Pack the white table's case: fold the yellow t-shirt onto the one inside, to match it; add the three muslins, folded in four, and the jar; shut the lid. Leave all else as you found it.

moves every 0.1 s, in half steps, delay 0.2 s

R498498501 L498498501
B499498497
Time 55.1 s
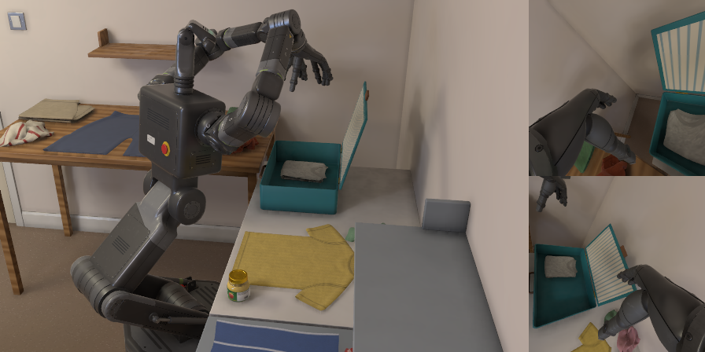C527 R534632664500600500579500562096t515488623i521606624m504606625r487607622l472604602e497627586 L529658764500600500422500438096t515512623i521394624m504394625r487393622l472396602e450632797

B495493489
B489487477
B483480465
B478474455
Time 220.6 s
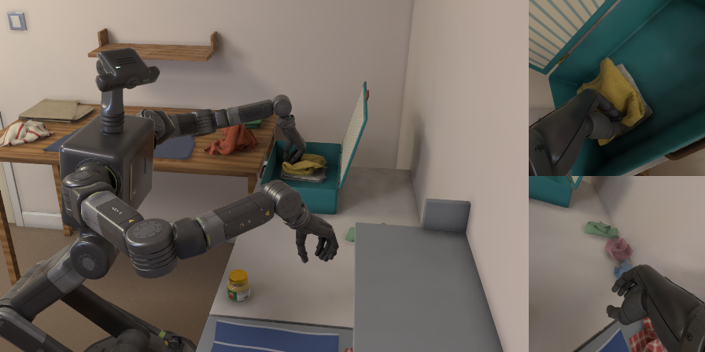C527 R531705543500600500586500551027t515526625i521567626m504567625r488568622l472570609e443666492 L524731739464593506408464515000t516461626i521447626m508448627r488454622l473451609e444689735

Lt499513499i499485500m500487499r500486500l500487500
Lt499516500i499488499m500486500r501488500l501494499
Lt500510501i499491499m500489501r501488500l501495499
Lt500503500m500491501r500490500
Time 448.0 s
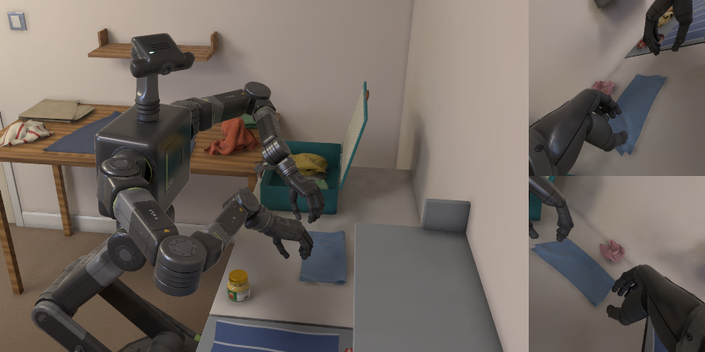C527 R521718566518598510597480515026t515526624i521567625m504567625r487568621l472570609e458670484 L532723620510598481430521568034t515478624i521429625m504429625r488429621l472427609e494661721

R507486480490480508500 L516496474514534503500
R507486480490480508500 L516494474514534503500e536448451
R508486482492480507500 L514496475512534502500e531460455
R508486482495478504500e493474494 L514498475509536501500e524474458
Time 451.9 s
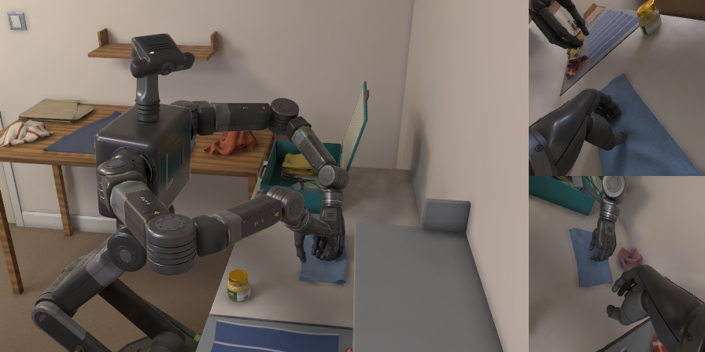C527 R530710551500600500576500565026t515526624i521567625m504567625r487568621l472570609e455656481 L545739598500600500514500599028t515475624i521431625m504432625r488432621l472430609e516665685

Lt500495500i500504500m500505500r500504500l500506500
Lt500495500i500504500m500505500r500504500l501506500
Lt500495500i500504500m500505500r499504500l501506500
Lt500494500i500504500m500505500r499504500l500506500
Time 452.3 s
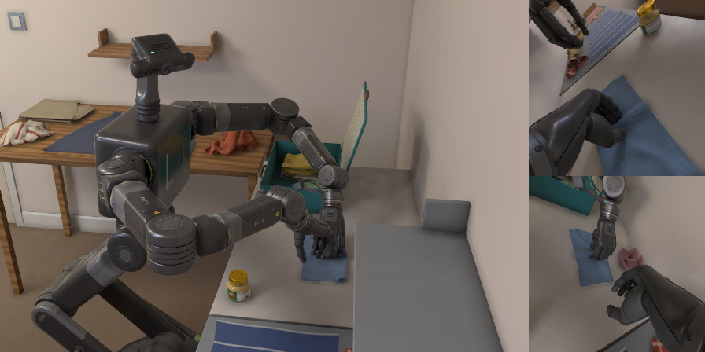C527 R530710551500600500576500565026t515526624i521567625m504567625r487568621l472570609e455656481 L545739598500600500514500599019t515471625i521436625m504438625r488436621l472437609e516665685

Lt501494499i500504500m500505500r500504500l500505500
R498498501 Lt501493499i500504500m500505500r500504500l500506500
Lt501494500i500504500m500505500r500504500l500506500
Li500504500m500505500r500504500l500505500
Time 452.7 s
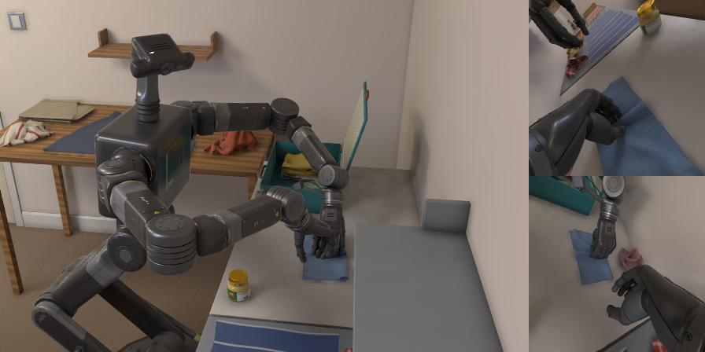C527 R530710551500600500576500565026t515526624i521567625m504567625r487568621l472570609e455656481 L545739598500600500514500599009t514466625i521441625m504444625r487441621l472444609e516665685

Lt500494500i500504500m500505500r500505500
Lt500499499i500505500m500506499r500505500
Li500506500m500501499r500505500
Li500507499r500505500
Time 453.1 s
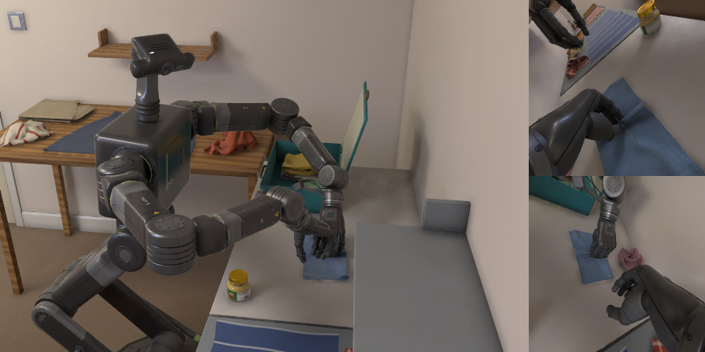C527 R530710551500600500576500565026t515526624i521567625m504567625r487568621l472570609e455656481 L545739598500600500514500599002t515463626i521445626m504448626r487447621l472450610e516665685

Lt500495499i500505499m500501500
L498504505t502481494i499509496m501506498
Lt504467485i498516492m501509495
Lt506457476i497523488m501512493
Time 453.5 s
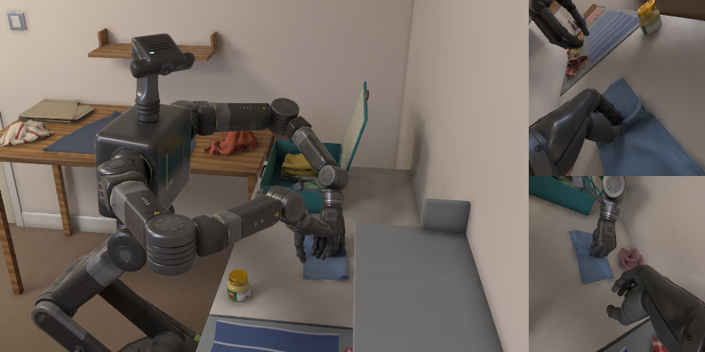C527 R530710550500600500576500565026t515526624i521567625m504567625r487568621l472570609e455656481 L545739598500600500514500599001t514465625i521448626m504449625r487453622l472451610e516665685

Lt506458477
Lt506459477
Li497523488
hold
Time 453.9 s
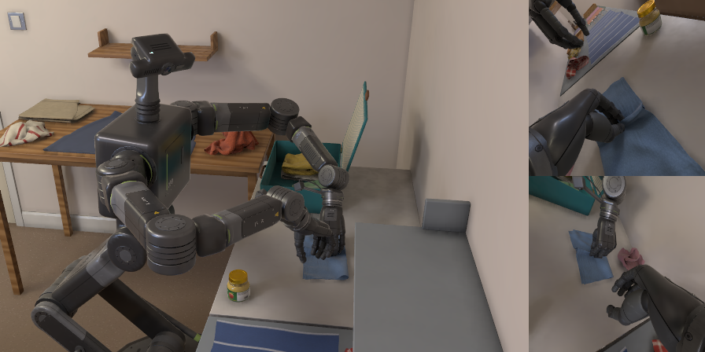C527 R530710551500600500576500565026t515526624i521567625m504567625r487568621l472570609e455656481 L545739598500600500514500599000t515462625i522447626m506449626r487453622l472451610e516665685

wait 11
L497488503
L497470503
L499454503
L498450501
L498450501
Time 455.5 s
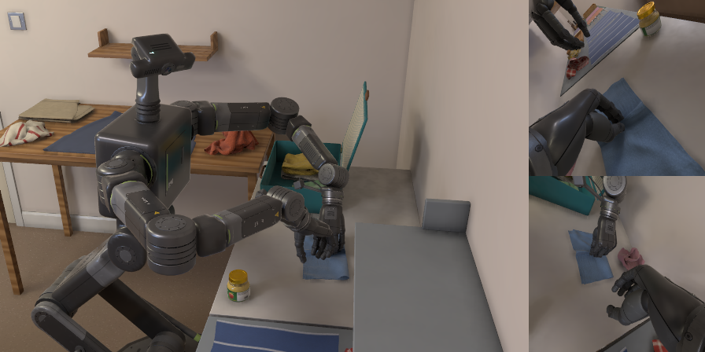C527 R530710551500600500576500565026t515526624i521567625m504567625r487568621l472570609e455656481 L545737598500600500514500599000t515462625i521447626m506449626r487453622l472451610e516664686

L498452501e500472504
L498452501e500472504
L498452501e499474503
L498452501e499480503
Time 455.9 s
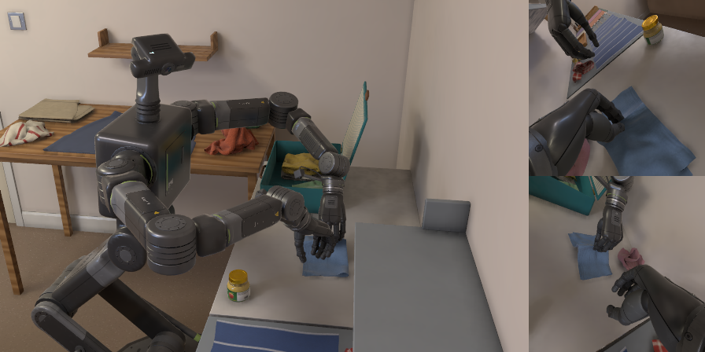C527 R530710551500600500576500565026t515526624i521567625m504567625r487568621l472570609e455656481 L545728598500600500514500599000t515462625i521447626m506449626r487453622l472451610e516659688

L498450501e497478503
L499454503e497478503
L500452500
L498456501
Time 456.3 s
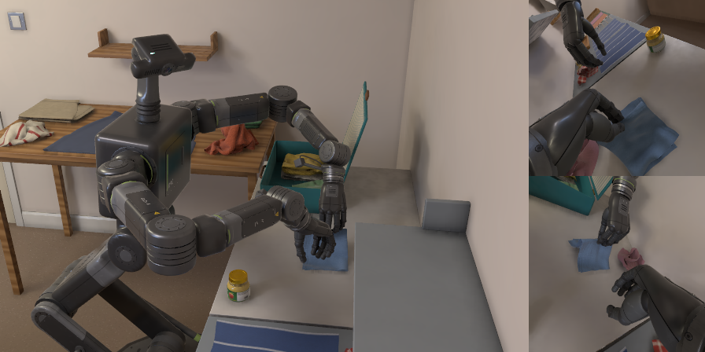C527 R530710551500600500576500565026t515526624i521567625m504567625r487568621l472570609e455656481 L545719598500600500514500599000t515462625i521447626m506449626r487453621l472451610e516655689

L498456501
L498468501
hold
hold
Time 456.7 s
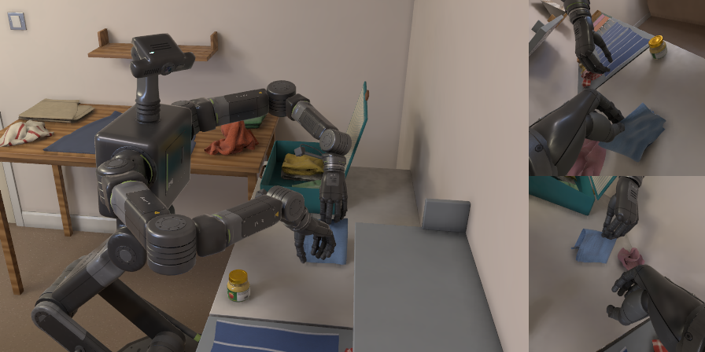C527 R530710551500600500576500565026t515526624i521567625m504567625r487568621l472570609e455656481 L545710598500600500514500599000t515462625i521447626m506449626r487453621l472451610e515651689

hold
hold
hold
hold
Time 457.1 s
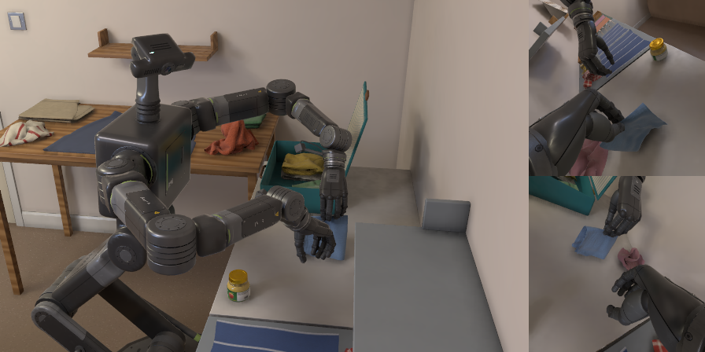C527 R530710551500600500576500565026t515526624i521567625m504567625r487568621l472570609e455656481 L545709598500600500514500599000t515462625i521447626m506449626r487453621l472451610e515650689

L497500503
hold
hold
hold
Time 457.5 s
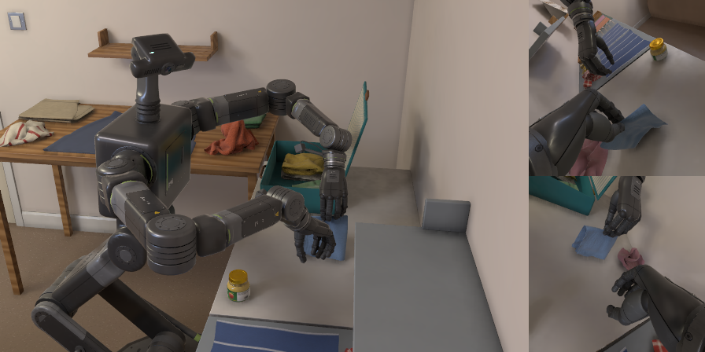C527 R530710551500600500576500565026t515526624i521567625m504567625r487568621l472570609e455656481 L545709598500600500514500599000t515462625i521447626m506449626r487453621l472451610e515650689

hold
hold
R504496500 L494464507
R511496500 L491430515e489464515
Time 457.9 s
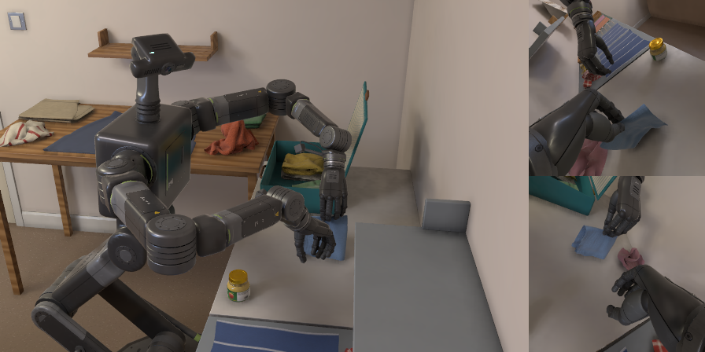C527 R530710551500600500576500565026t515526624i521567625m504567625r487568621l472570609e455656481 L545709599500600500514500599000t515462625i521447626m506449626r487453621l472451610e515650689

R516496502 L486412525
R518496501 L485420532
R524496501 L483430539
R530494501 L485434547
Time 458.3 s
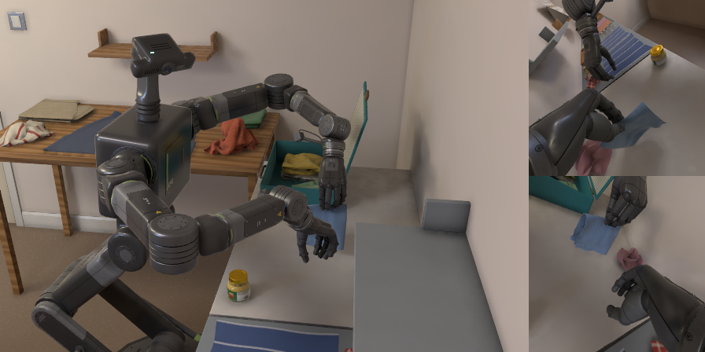C527 R532710550500600500576500565026t515526624i521567625m504567625r487568621l472570609e456656482 L544699601500600500514500599000t515462625i521447626m506449626r487453621l472451610e513645692

R536494503501502497500 L484440562e469480547
R542494502503502497500 L483442576e462482556
R546494503503504497500 L481446587e456490563
R548492502502504495500 L482454594e455500564
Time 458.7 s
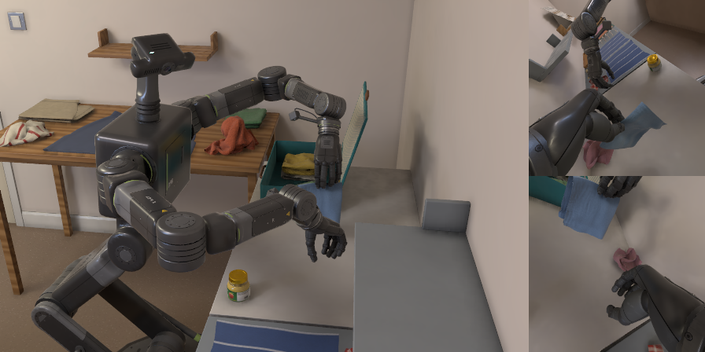C527 R538709551501600500576499565026t515526624i521567625m504567625r487568621l472570609e460656484 L541686610500600500514500599000t515462625i521447626m506449626r487453621l472451610e508641700

R548492502502504495500 L487466596e457508558
R545494504502502495500 L491480594e457512554
R542496502503502497500 L495492590e457514550
R538498502503502497500 L497496590
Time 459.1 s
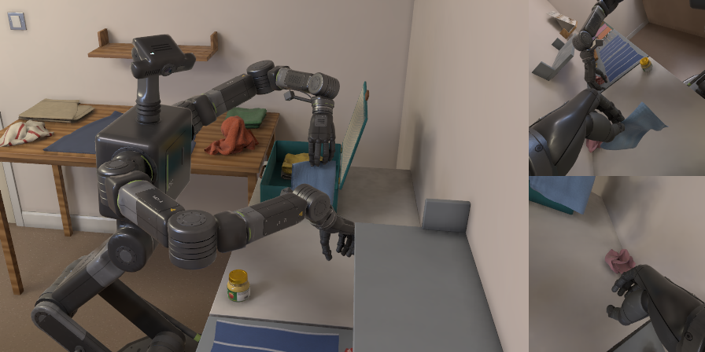C527 R547708551503600502577496563026t515526624i521567625m504567625r487568621l472570609e465657488 L538677628500600500514500599000t515462625i521447626m506449626r487453621l472451610e499640713

R538496502503504497500 L498498591
R535496501 L498498591500498500500
R534494504503502497500 L499498589
R533494502502502495500 L501498584
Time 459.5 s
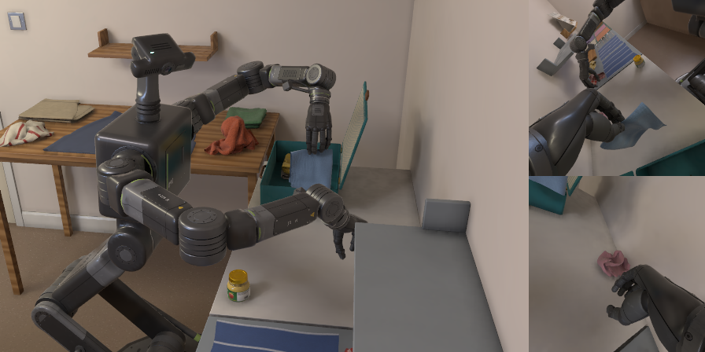C527 R556708552505600504578494562026t515526624i521567625m504567625r487568621l472570609e470658492 L538676646500600500514500599000t515462625i521447626m506449626r487453621l472451610e491643722

R531496502502502495500 L502498575
R530498501 L504498568
R529498501503502497500 L504502557503498501500
R527498502503504497500e516498517 L504508548e485502510
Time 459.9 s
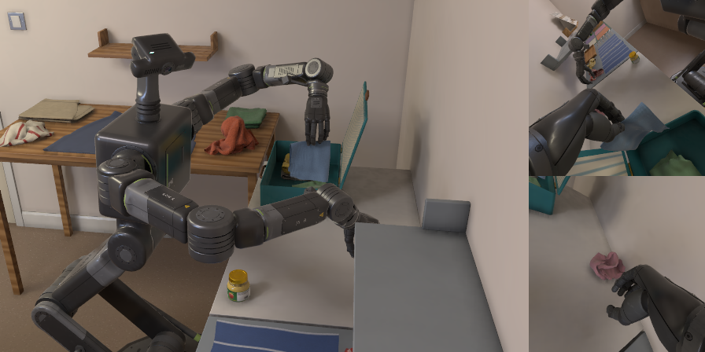C527 R563708552507600505579491561026t515526624i521567625m504567625r487568621l472570609e473660496 L538677663500600499513501599000t515462625i521447626m506449626r487453621l472451610e483647728

R525498503 L504518542500498500500
R525496503500502496500 L504526537500498500500
R523498504502502495500 L505534533
R520498503 L503536525
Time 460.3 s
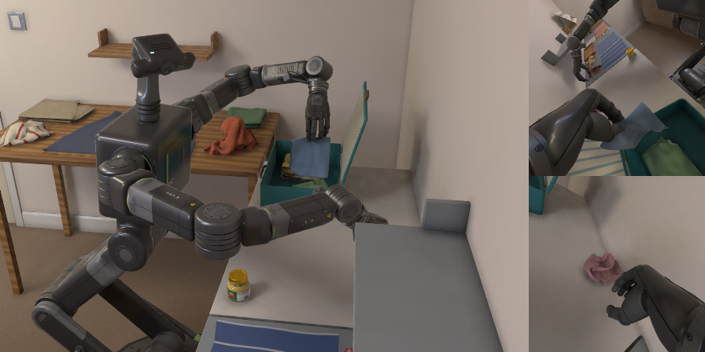C527 R569708553509599507580489559026t515526624i521567625m504567625r487568621l472570609e477660499 L539679673500600500512500599000t515462625i521447626m506449626r487453621l472451610e480648731

R513498501 L501522513
L497508503
hold
hold
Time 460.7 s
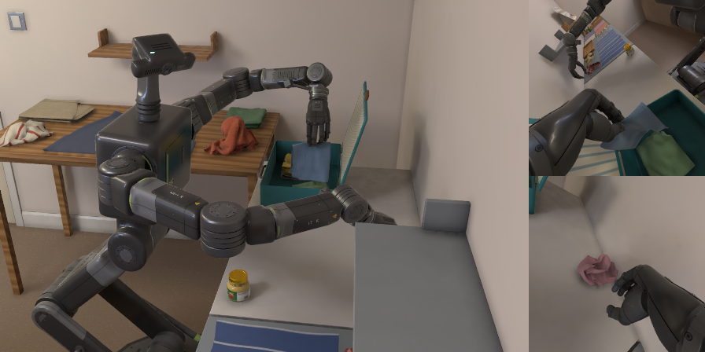C527 R573708554511599508580487559026t515526624i521567625m504567625r487568621l472570609e479661502 L541685679499600500511500599000t515462625i521447626m506449626r487453621l472451610e478651732

L497496499
hold
hold
R497496497 L499496496
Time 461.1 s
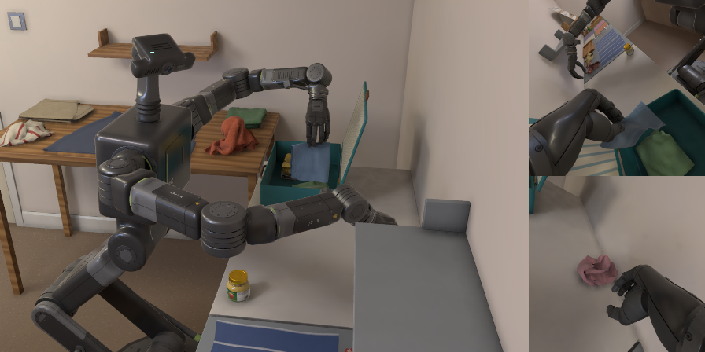C527 R573708554511599508580487559026t515526624i521567625m504567625r487568621l472570609e479661502 L540685679500600500511500599000t515462625i521447626m506449626r487453621l472451610e478651732

hold
hold
L497496499
hold
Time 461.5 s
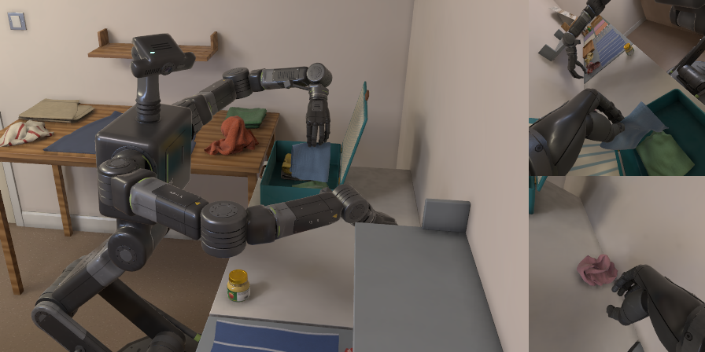C527 R573707554511599507580487559026t515526624i521567625m504567625r487568621l472570609e479661502 L541685678499600500511500599000t515462625i521447626m506449626r487453621l472451610e478651732

hold
hold
hold
hold
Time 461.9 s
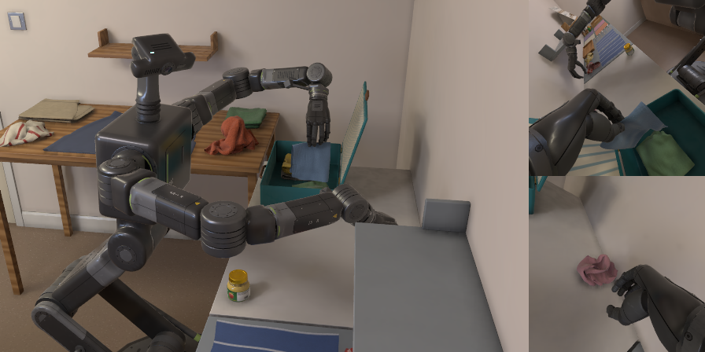C527 R573707554511599508580487558026t515526624i521567625m504567625r487568621l472570609e479661502 L541685678500600500511500599000t515462625i521447626m506449626r487453621l472451610e478651732

hold
hold
hold
hold
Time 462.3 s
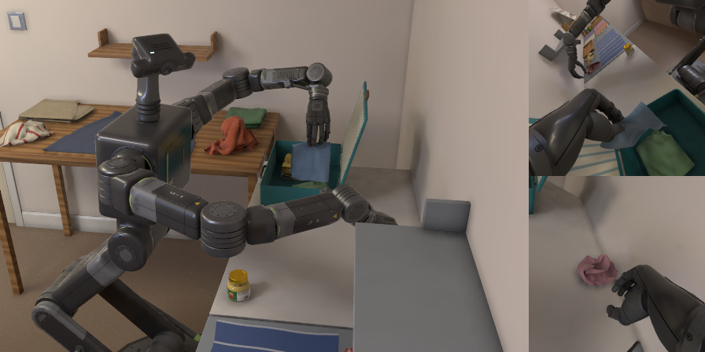C527 R573707554511599508580487558026t515526624i521567625m504567625r487568621l472570609e479661502 L541685678500600500511500599000t515462625i521447626m506449626r487453621l472451610e478651732

hold
hold
hold
hold
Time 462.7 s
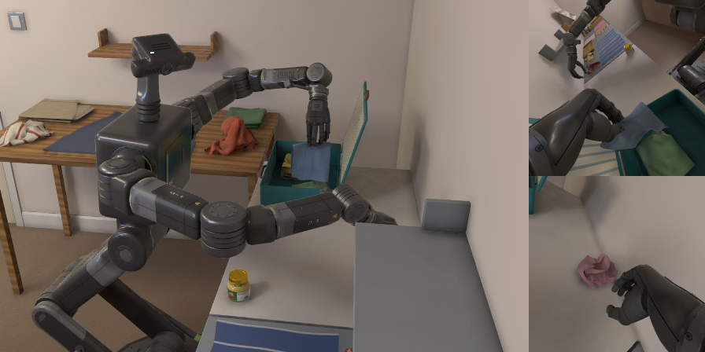C527 R573707554511599508580487558026t515526624i521567625m504567625r487568621l472570609e479661502 L541685678500600500511500599000t515462625i521447626m506449626r487453621l472451610e478651732

L496524495496498500500
L495550493494498500500
L496564495492500501500
L499558496489500500500
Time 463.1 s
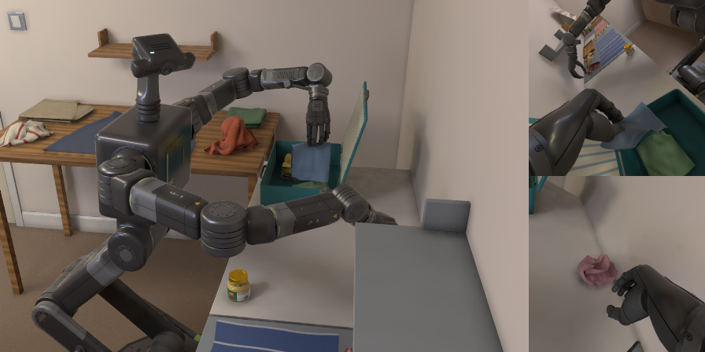C527 R573707554511599508580487558026t515526624i521567625m504567625r487568621l472570609e479661502 L541686678500600499511501599000t515462625i521447626m506449626r487453621l472451610e478651732

L497552499487500501500
L497544503487500501500
L499536507486500502500
L500530511483500500500
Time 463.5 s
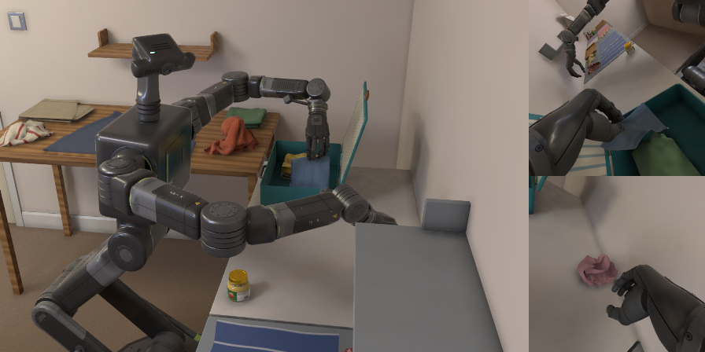C527 R573707554511599508580487558026t515526624i521567625m504567625r487568621l472570609e479661502 L540699677499600492510508599000t515462625i521447626m506449626r487453621l472451610e476655734

L500528517481500501500
L501526519481500501500
L502524521484500502500
L502524521487500501500
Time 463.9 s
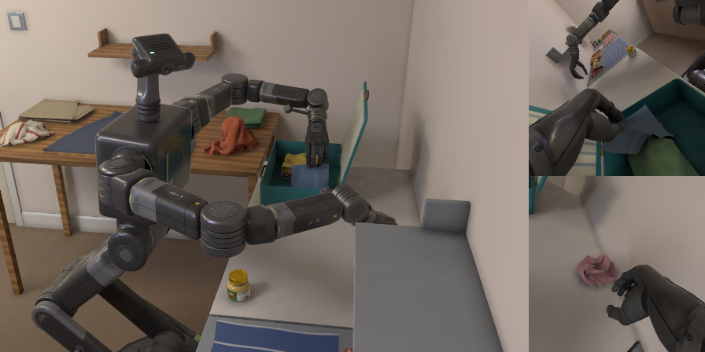C527 R573707554511599508580487559026t515526624i521567625m504567625r487568621l472570609e479661502 L541706679498598481511519598000t515462624i521447626m506448626r487453621l472451610e475657734

L501524523489500500500
L502526525489500500500
L502524527490500502500
L502522525490500502500e515502494
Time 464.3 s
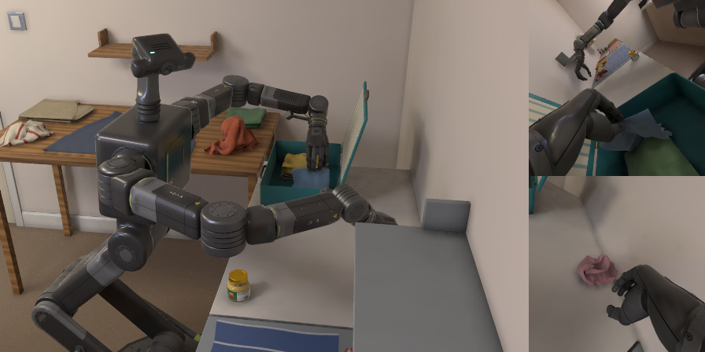C527 R573707554511599508580487558026t515526624i521567625m504567625r487568621l472570609e479661502 L541711683497596472510529595000t515462624i521447626m506448626r487453621l472451610e475659734

L502522525490500502500
L502522525491500499500
L502524527
L502522525
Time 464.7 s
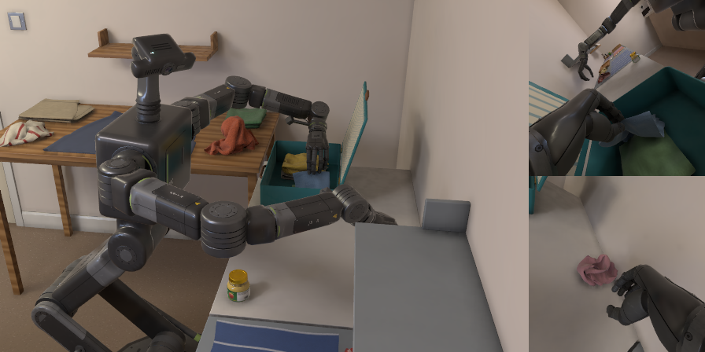C527 R573708554511599508580487559026t515526624i521567625m504567625r487568621l472570609e479661502 L542716689496593465510536593000t515462624i521447626m506448626r487453621l472451610e477660733

L502520525
L502520525
L502520525
L502522525
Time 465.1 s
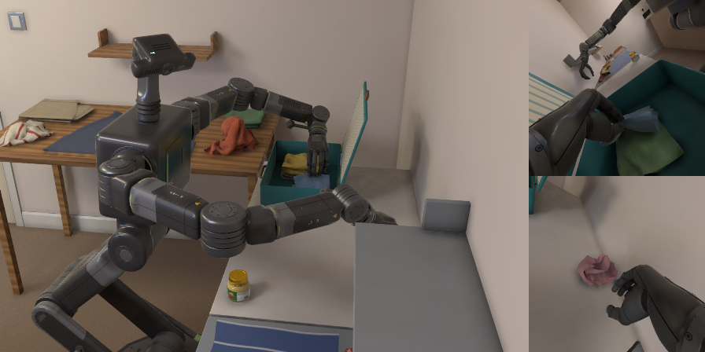C527 R573707554511599508580487559026t515526624i521567625m504567625r487568621l472570609e479661502 L543721694496593462510538592000t515462624i521447626m506448626r487453621l472451610e479661732

L502522525503500501500e511518491
L503522523504500500500e510522492
L503522523506500500500e508520493
L503520523508500499500e508516493
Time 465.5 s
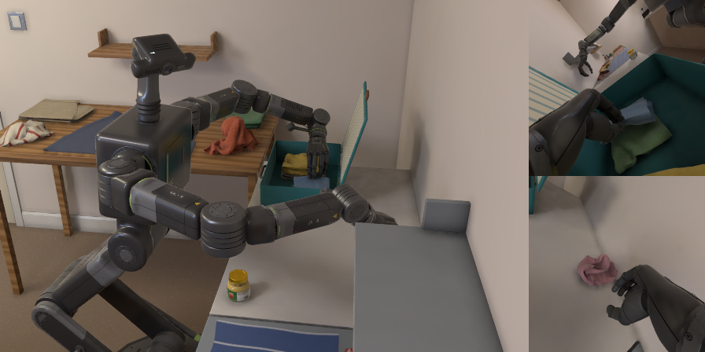C527 R573707554511599508580487558026t515526624i521567625m504567625r487568621l472570609e479661502 L544726699496593463510537592000t515462624i521447626m506448626r487453621l472451610e481664731

L501520523508500499500
L500520522508500499500
L501514513
L500504504
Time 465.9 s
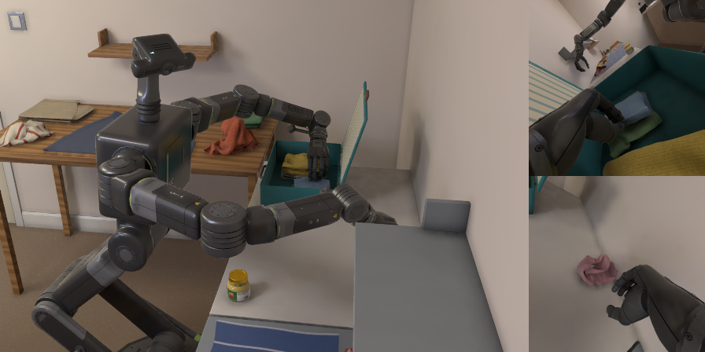C527 R573707554511599508580487558026t515526624i521567625m504567625r487568621l472570609e479661502 L544730704496594467510533594000t515462624i521447626m506448626r487453621l472451610e482667729

hold
hold
hold
hold
